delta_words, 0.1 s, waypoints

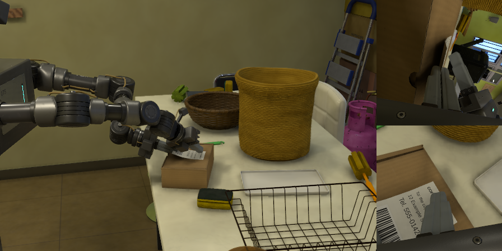R 26 699 1701, 59 64 49, 80 -38 -46, 0. L -63 707 1714, 94 31 -13, 31 -95 -4, 0. Base. Camera 800, -1 34 94, 100 2 0

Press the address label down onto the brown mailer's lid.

R right 1 down 13 near 1 tipaway 0 L up 1 near 1 tipaway 1 close 1 B501500500
